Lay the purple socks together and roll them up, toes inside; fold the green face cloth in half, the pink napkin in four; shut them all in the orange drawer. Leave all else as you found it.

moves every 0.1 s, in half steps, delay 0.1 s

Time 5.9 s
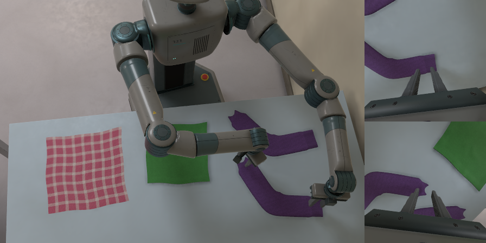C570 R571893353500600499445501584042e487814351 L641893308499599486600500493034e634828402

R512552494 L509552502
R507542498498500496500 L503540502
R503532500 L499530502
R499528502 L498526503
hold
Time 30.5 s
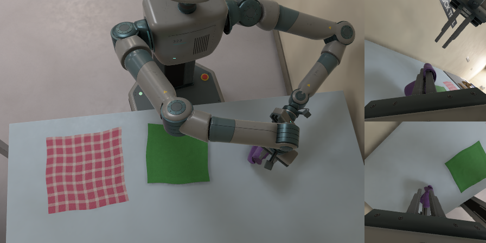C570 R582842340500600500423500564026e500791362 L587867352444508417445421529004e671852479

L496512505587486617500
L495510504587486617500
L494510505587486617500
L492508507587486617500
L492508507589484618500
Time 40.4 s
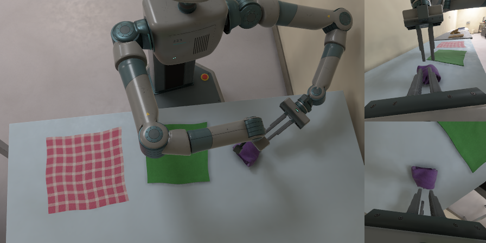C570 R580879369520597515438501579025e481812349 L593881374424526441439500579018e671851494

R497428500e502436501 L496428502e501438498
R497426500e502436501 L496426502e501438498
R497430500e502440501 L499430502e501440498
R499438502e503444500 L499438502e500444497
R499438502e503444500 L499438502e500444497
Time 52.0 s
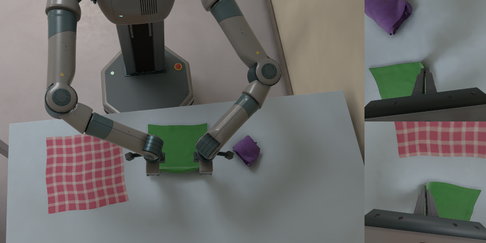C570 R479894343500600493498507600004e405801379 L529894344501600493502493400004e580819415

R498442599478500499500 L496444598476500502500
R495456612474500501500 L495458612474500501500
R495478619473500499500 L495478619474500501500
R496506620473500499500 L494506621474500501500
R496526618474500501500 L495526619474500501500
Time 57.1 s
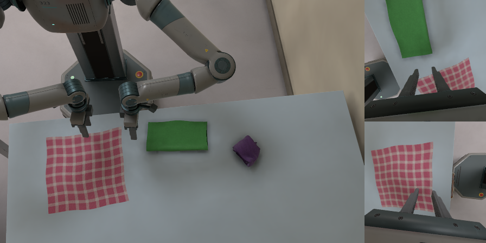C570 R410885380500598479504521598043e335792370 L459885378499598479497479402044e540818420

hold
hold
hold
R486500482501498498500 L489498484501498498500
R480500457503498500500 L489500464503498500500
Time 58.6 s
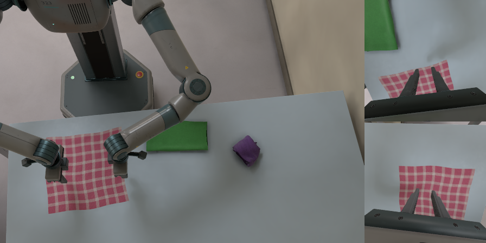C570 R390887330500600493495507600040e318793372 L450887336500600493507493400041e516817398

R438506357508492499500 L468502380508492499500
R443504374508492499497 L474502392506492499500
R455502403 L480502417504494498500
R468500433503496500500 L486500442501496498500
R484500465 L491498468
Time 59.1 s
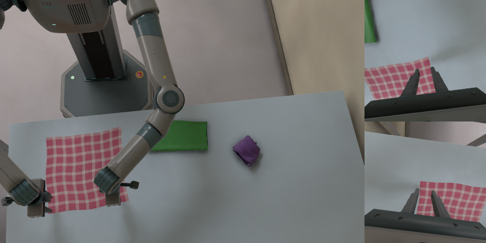C570 R379889304501600500490500599040e327799371 L444889314500600500512501401038e493816386

R492498487499498502500
L500498497
hold
hold
hold
hold
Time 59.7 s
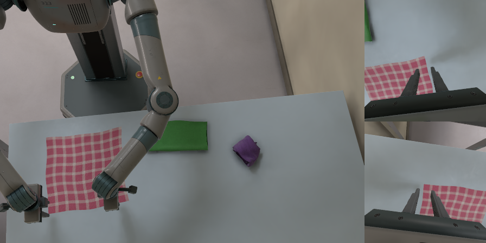C570 R377889301500600500489500599037e331801371 L443889311500600500512500401038e488815384

hold
hold
R503496502 L504498505
hold
hold
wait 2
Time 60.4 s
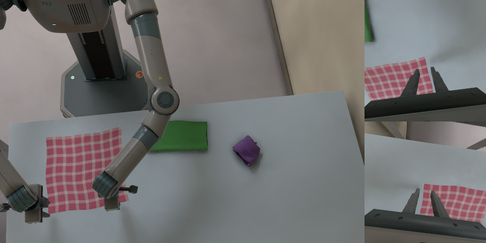C570 R378889301500600500489500599037e331801371 L444889312500600500512500401038e489815385

R506520505 L503518502500498500500e488502496
R512542504500498500500 L506542502500496500500e482516497
R519566505500496500500 L510564500
R520574503 L510574500502496501500
R517566501499496502500 L510566500
R512552504 L506552502
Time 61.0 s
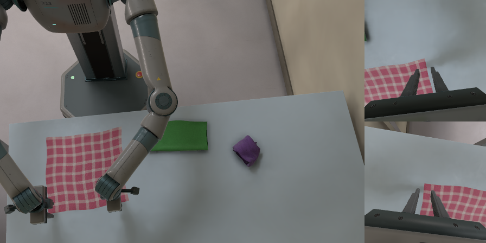C570 R380897301500600500488500599037e336806371 L445897311500600500514500401038e487818385

R505538504 L503538502
R501530506 L500528503
R500518503 L500520503
L500510503
R500502503
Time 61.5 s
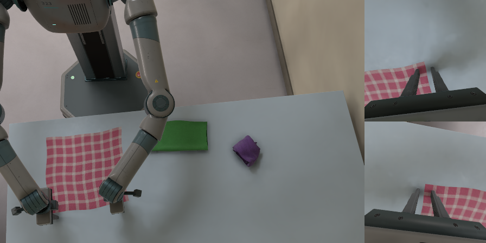C570 R381906301500600500486500599037e341812372 L446906311500600501515501401038e485823386

hold
R499502504
hold
hold
R498502509 L500502507
R498502513500500500491 L499502512498500499490
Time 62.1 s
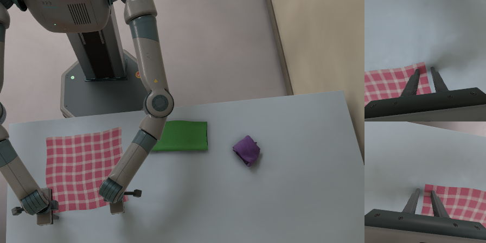C570 R381906300500600500486500599037e342813372 L446906311500600501515501401038e484823386

R498502516 L498502516
R497502518500500500491 L498502516499500502491
R498502519 L497502518
R497502518500500500490 L499502517500500500490
R495502519 L498502519
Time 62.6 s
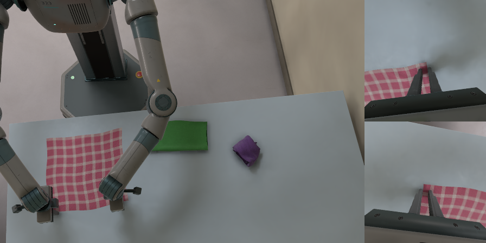C570 R381906303500600500486500599009e339812372 L446906313500600500515500401008e487823386

R497502518500500500495 L499504517500500500495
R496502515
hold
hold
R496500505 L500500507
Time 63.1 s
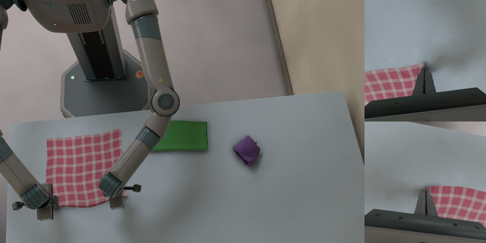C570 R381906305500600500486500599002e335811372 L445906315500600500515500401002e489824387

R496482512498500499500 L500484513498500499500
R495462519496500499500 L498464519496500499500
R493440525494500498500 L497442523494498498500
R493426530494500498500 L497428528493500500500e541470506
R494428531494500498500 L495430529493500500500e536466502
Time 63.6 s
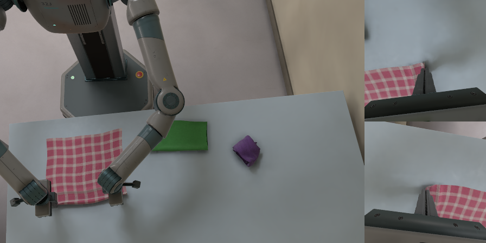C570 R381901307500600498486502599002e329807372 L445901318500600497515497401002e493823388

R495436526 L498438526e529474505
R497456518 L498460519497500500500e518484503
R497476510498500499500 L498476509
hold
L500496503
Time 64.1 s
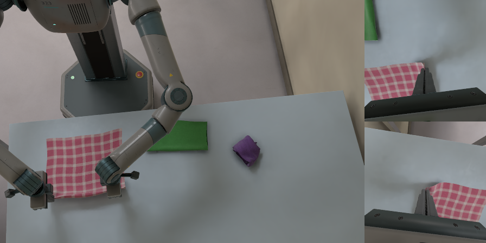C570 R380891311501600495486505599002e321799372 L445891321500600494515494401002e500818389

hold
hold
R497484523497498500500 L497484523496500499500
R493468545493498500500 L493470545491500498500
R490450570487500500500e431452515 L490452570487500498500
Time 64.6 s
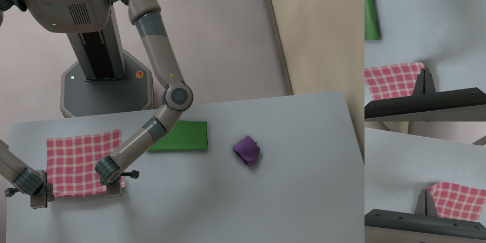C570 R380890312501600494486506599002e319799372 L444891322501600493515493401002e501817390

R487438590483500499500e421442518 L485440589485500496500
R485438602481500498500e419444524 L484442601482500497500
R484448611481500498500e418454528 L483450608482500497500
R483468615482500497500e425470529 L484470614482500497500
R483488618482500497500e438486526 L483488615482500497500
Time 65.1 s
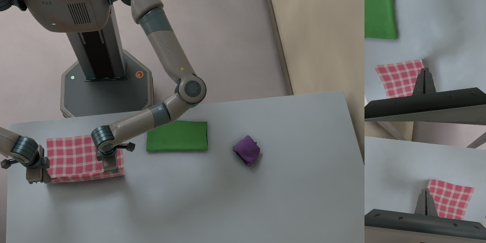C570 R377880330502598482486519597002e304788376 L442880340503598481515481403002e512815395

R483510618482500497500 L483510615482500497500
R483526618482500497500 L484526614482500497500
R483540618482500497500 L482540612482500497500
R485546612482500497500 L483544608482500497500
R488546599484500498500e484548508 L486546595485500496500
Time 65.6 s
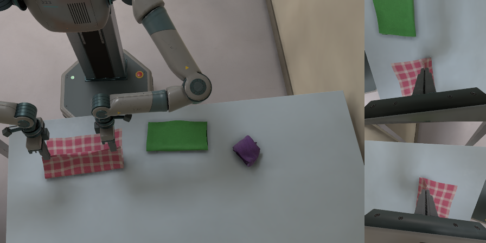C570 R374883353504595469486531594002e292789381 L438884362505595468514468406002e518820400

R489548584488500499500e494550505 L488548582488500499500
R491548568491500498500 L490548566491500498500
R493548555493500500500 L492546554493500500500
R494550548 L492548547494500498500
R495550544494500501500 L493548542494500498500
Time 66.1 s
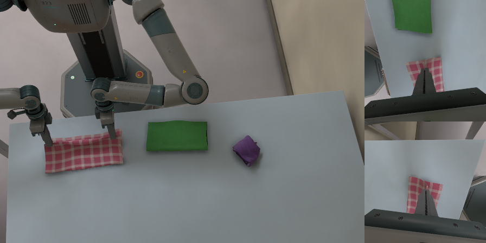C570 R372893367505592461487539591002e290799383 L436893376506592461514461409002e517830403

R494550541496498499500 L494548541494500498500e492536514
R495544536494500498500 L495544536
R495530526496500499500 L497528528
R497514518497500500518 L497514518497500500518
R500500510 L498500509
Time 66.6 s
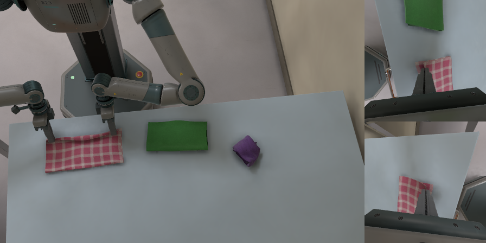C570 R371901374506591459487542590004e290809384 L435902383507591459514458410002e515838406

R500492507500500500521 L500492507500502500533
R499478512 L500478510
R496462515503500500505 L499460514502500501504
R498440516513500502500e496442492 L499440514513498502500
R498426513528500503500e497408490 L498426513528498503500
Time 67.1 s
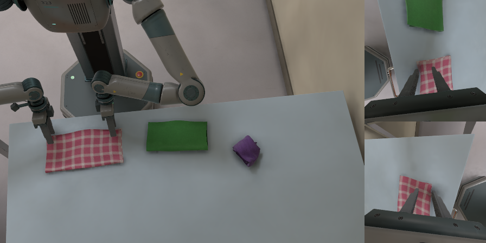C570 R370898376506591459487541590045e289809384 L435898385507591459513458410044e514837406

R500422510535500507500e498398489 L498424509536500505500
R501430506536500505500 L500430507536500505500
R504450505 L499450504526500505500
R502472504514500501500
L499488504
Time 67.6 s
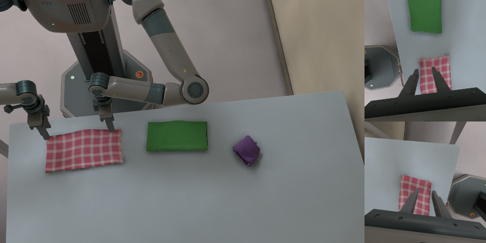C570 R370886377503597478486523596045e289793383 L435886386504597478515477404044e516827401

R500494503
hold
hold
R500500500500486503500 L484498485502514497500
R497500498502470507500 L464500468505530494500
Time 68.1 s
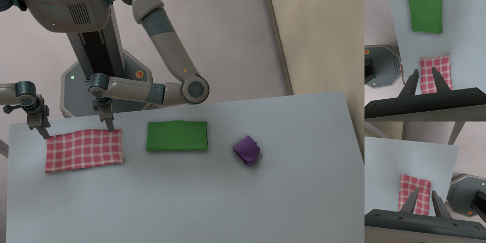C570 R370885377503598479486521597045e289791383 L435885386504598479515479403044e516826401

R494500495503444510500 L435500440508556489500
R490502493505426514500e500466500 L412500421512574487500
R489502492504410515500 L391500405516590485500
R487500490504400515500 L383500396516598485500
R487500490504396515500 L379500391517604488500
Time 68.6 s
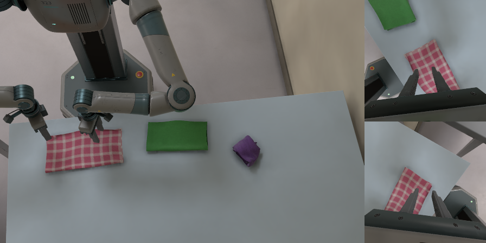C570 R369885376503598483445516582045e289787383 L420886373504599486471488405044e504821392

R488500489505394514500e500460503 L378500390516606489500
R490500490505394514500 L376498388516606492500
R490502490504394511497 L377498391516606495500
R491504488504392511500 L375502397517606498500
R491508488503398510500e503480500 L371506412516602499497
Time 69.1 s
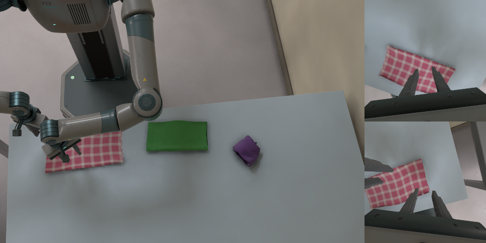C570 R367886373505599489403507525042e288780384 L396886351505600496415502447044e476813381

R494514485502424507500e511490496 L370514446510574500500
R498522486e510502493 L375520480
R500524487 L392524506499518502500
R503522492 L417522517
R502514494 L449514517
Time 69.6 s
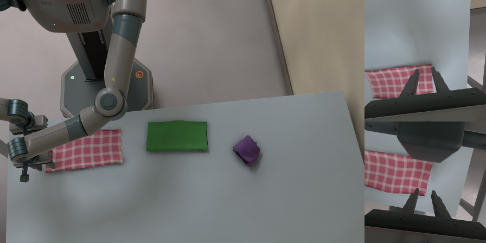C570 R365890370505600493401504485042e290778383 L371890342505600502401505485041e445812381

hold
hold
hold
hold
R504528505498500499500 L501528506
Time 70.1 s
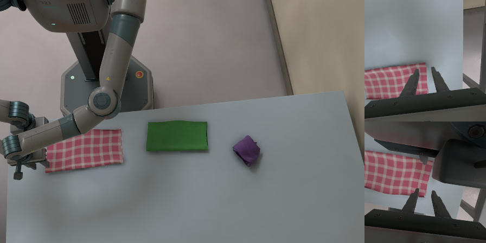C570 R365891370505600493401504485042e290779383 L367891344505600501401505485041e439813382

R505554506e494566498 L501556508
R507570508e495584496 L501572508
R506566505498502499500e498576499 L501566508e487532510
R505554504 L501554506e489530512
R504542505 L501542506
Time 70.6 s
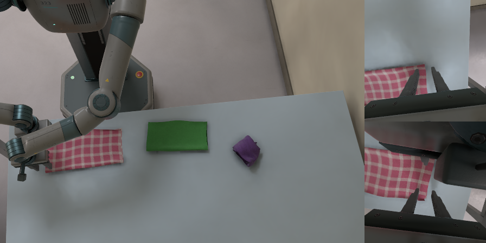C570 R366901370506600492401504485042e290789382 L367902345505600501401505485041e438819384

R502526504 L502526504
R502514504
hold
hold
L502504501
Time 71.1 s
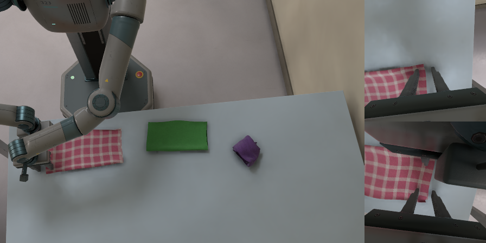C570 R366906370506599491401504485042e291794382 L367906345504600500401504485041e437821385

L503504502
R506504502 L508504503
R510504503501500498490 L513504502500500500491
R516504505 L518506503
R519504505500500497479 L522504504500500500488
R524504505 L524506505
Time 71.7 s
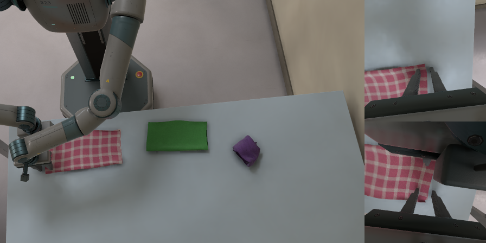C570 R366906370505600492401503485043e292794382 L367906345504600500401504485021e438822384

R525504507500500497467 L522506504500500500490
R528504506 L522506504
R516506505501500498495 L520506503501500498494
R512506504501500498495 L515506504501500498494
hold
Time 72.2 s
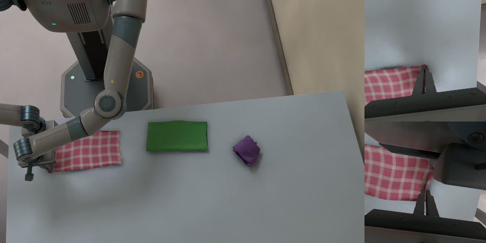C570 R371906371506599491401504485005e294795380 L371906346504600500401504485003e442822384

hold
R506502505500500500500 L509504502500500500500
R511486506498500503490 L513488502500500503500
R517468508498500506500 L520466503499500504500
R522448507496500509500 L528444503498500509500
